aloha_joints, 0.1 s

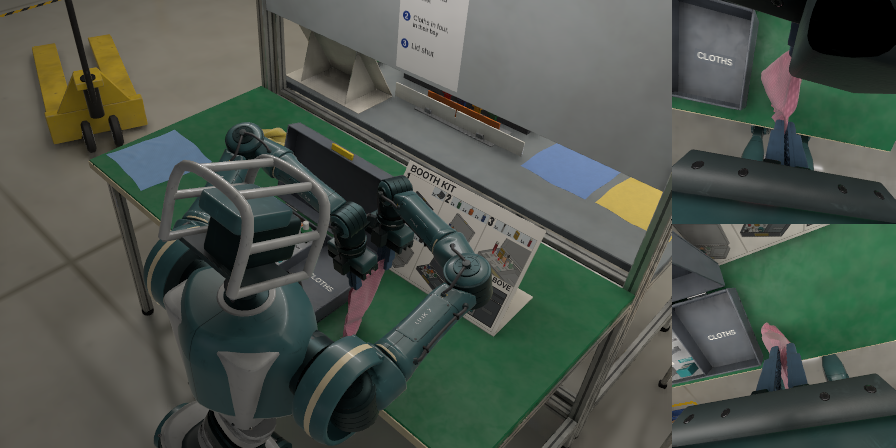R joints 102 7 -96 77 -74 89 73, 465 33 1016, -6 2 -100, -7 -100 -1, 10. L joints 112 24 -101 118 -81 79 -90, 366 39 1015, 14 0 -99, -5 -100 -1, 3. Torso joints 391. Base. Camera -441 -643 2094, 56 52 -65, 68 -73 1
[1.959, 0.411, -1.770, 2.061, -1.416, 1.378, -1.579, 0.03, 1.779, 0.114, -1.676, 1.341, -1.288, 1.547, 1.282, 0.09, 0.391, 0.000, 0.000, 0.000]

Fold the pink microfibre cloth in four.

[1.921, 0.329, -1.786, 2.024, -1.456, 1.350, -1.529, 0.03, 1.755, 0.189, -1.697, 1.422, -1.314, 1.516, 1.283, 0.06, 0.391, 0.000, 0.000, 0.000]
